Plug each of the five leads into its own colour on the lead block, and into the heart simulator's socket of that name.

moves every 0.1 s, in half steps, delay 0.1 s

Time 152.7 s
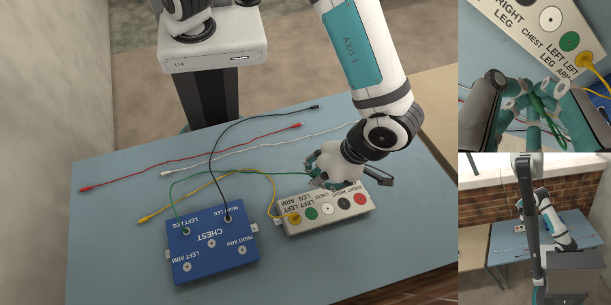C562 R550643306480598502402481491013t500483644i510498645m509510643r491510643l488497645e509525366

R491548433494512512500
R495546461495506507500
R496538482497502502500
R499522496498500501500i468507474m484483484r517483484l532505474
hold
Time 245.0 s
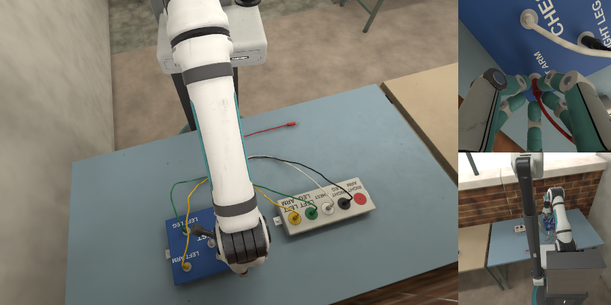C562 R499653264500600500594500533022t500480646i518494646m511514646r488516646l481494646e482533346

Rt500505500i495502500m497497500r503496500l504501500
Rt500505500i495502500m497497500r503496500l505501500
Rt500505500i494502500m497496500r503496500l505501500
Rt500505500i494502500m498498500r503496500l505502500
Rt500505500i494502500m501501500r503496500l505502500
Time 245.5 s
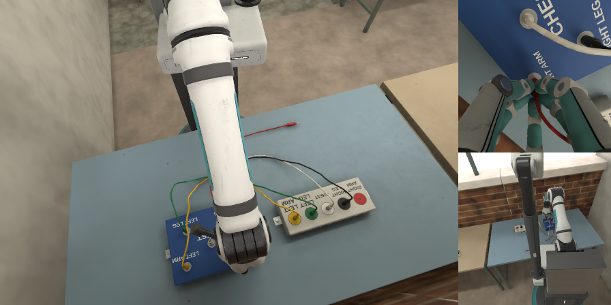C562 R500653264500600501594500533010t500487647i512496647m507510647r492511647l486495647e482533346

Rt500506500i492503502r501499500l505502500
Rt500506500l506502500
Rt500507499i497500497r500499499l508502501
R498508501t500509499l509502501
R500514503t500511498i495500495m499498499r503496498l507501497
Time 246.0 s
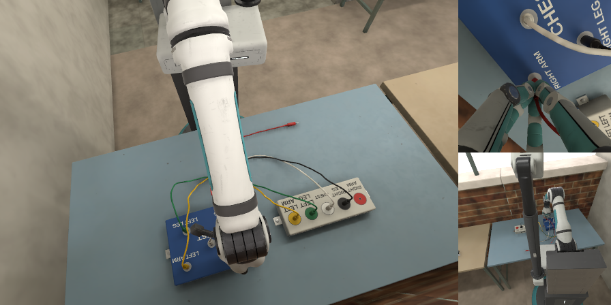C562 R499653264500600500594500533009t500491649i510498651m508512647r492512648l490498650e482533346

R500520503t500511493i482504493m494491495r508489493l516504492
R500524503t500512492i479505493m492490494r508487493l519504492
R499530506t500513491i478505491m492489494r509486492l520504491
R498536507t500514491i477506488m491489493r509486491l521505489
Rt500515491i476507487m491488492r510485490l523506488
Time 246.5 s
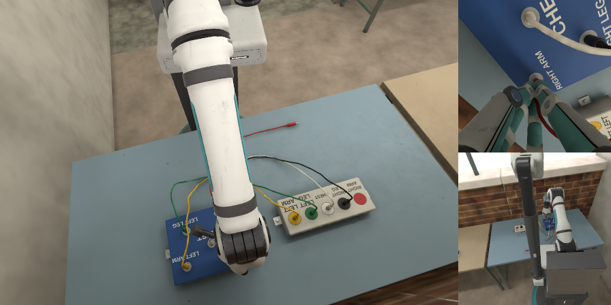C562 R500654263500600500594500533006t500492649i510498652m508510646r493510647l490498652e482534345

R499536506t500516490i475508486m490488491r511485489l524506487
Rt500517490i474508485m490487491r512484489l525507486
R499534506t500518489i472509484m489486490r512483488l526508485
R499532506t500519489i471509483m488485489r513482487l528508484
R500516503t500520488i469510482m488484488r513481486l529508483
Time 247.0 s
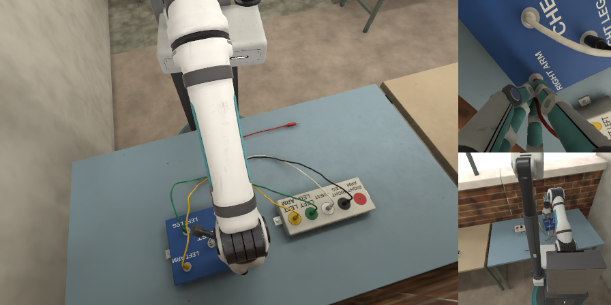C562 R500654263500600500594500533005t500492649i510497652m508509646r493510647l491498651e482534345

R498502501
R500498500t500511492i479506488m492490492r508488490l519505489
R501496502t500495496i499500494m501502497r499501496l500499495
R501490502t500484498i508497494m507510500r492509499l492496494
R500480500t500481501i516495496m507512501r491511500l483494497
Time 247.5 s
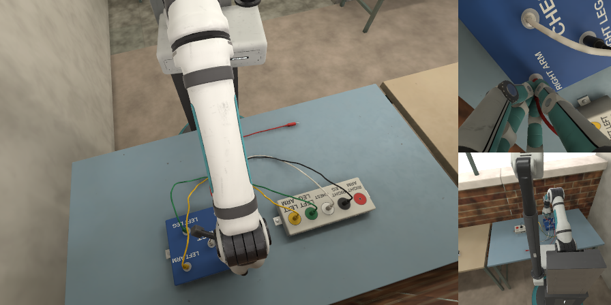C562 R500654264500600501594500533009t500489647i511497651m509511645r493511646l490497651e482534346

R496466501t500488500i519494494m508512502r492510501l482494496
R490460503i512496500m506509502r497505501l489496500
R480460503t500500499i503499501m504507501
R474470503i499500502l500500501
R480484500
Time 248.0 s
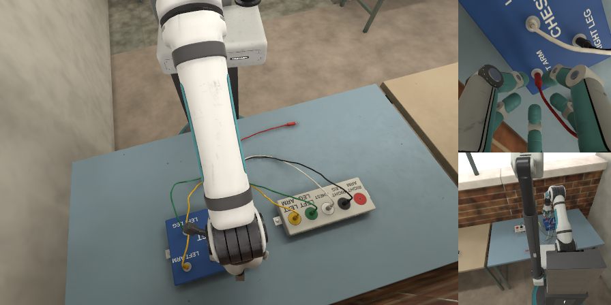C562 R498645263500600500594500533037t500474646i526492646m517523647r485521647l475492646e481530348

Rm498498500
Rm497496500
hold
hold
hold
